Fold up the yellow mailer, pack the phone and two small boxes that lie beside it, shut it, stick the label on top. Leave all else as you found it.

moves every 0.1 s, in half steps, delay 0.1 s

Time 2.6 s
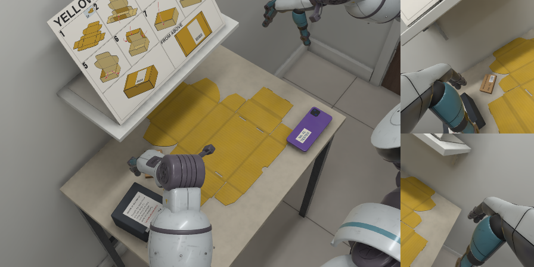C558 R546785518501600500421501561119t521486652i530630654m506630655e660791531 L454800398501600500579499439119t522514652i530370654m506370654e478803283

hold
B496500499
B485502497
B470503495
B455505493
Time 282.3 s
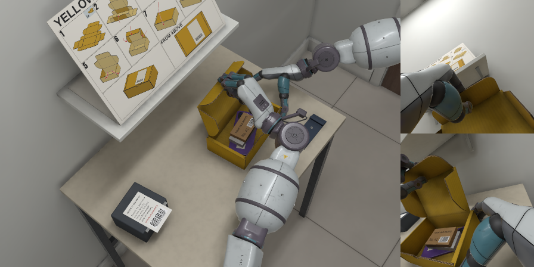C558 R526827478456557431416500554119t522479647i530637649m506631654e683770501 L497786466431541559531591473000t523447650i524425655m509445578e502804320

L482548514511502513500m500499500
L494526506
Rt497506501i500493502m500492501 Lt500497499
Li502512496
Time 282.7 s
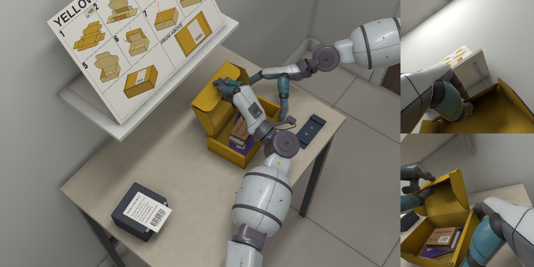C558 R526827478456557431416500554119t523479647i530637649m506631654e683770501 L493792469428531562524595480000t523449650i524426654m509444578e504810320

L498502501500500500500
hold
hold
L501506502i502511497
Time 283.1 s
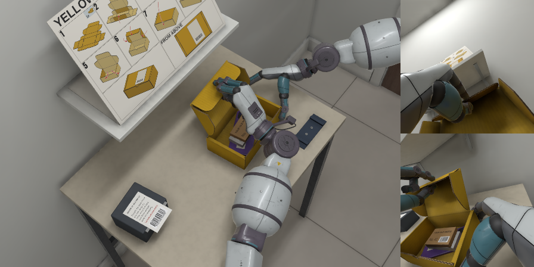C558 R526827478456557431416500554119t522480647i530636648m506631654e683770501 L493792469428531562523595480000t523449650i524427654m509444578e504810320

hold
L501508502
L502516499497500499500
L508518497497500497500
L522508489494500494500
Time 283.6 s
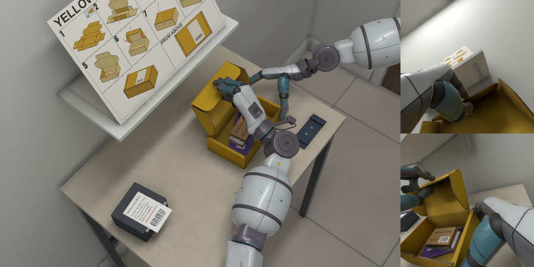C558 R526827478456557431416500554119t522480647i530636648m506631654e683770501 L493792468428531562523595480000t523449650i524427654m509444579e504811320

L535492478491500492500e495490491
L544484473491500490500e493486492
L546488472491500490500e494490494
L548496472492500490500e498498494
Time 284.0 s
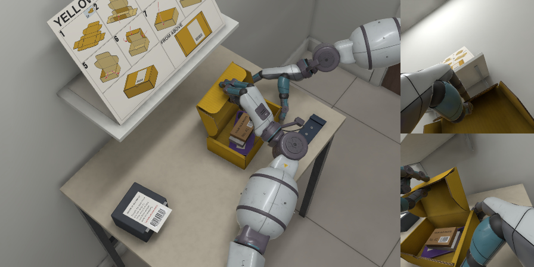C558 R526827478455557431416500554119t521480647i530636648m506631654e683770501 L499790465429536561527593477000t522449650i524425655m509444579e503809318

L549502469493500492500e500500494
L549506469493500492500i502514495e501502496
L548512472491500490500e501506497
L546520472491500490500e504510499
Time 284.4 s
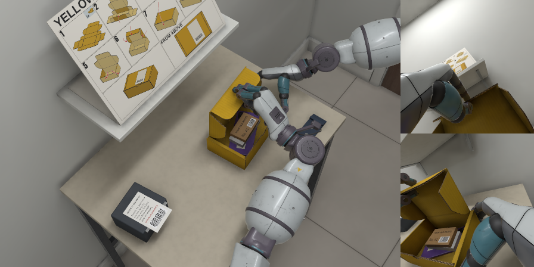C558 R526827478455557431416500554119t521480647i530636648m506631654e683770501 L509789458431541560531591473000t522449650i524425655m509444579e503809317

L544526473491500490500e506512498
L544530473491500490500e506514500
L539530477t501495498i502514496e507512502
L523524488494500494500
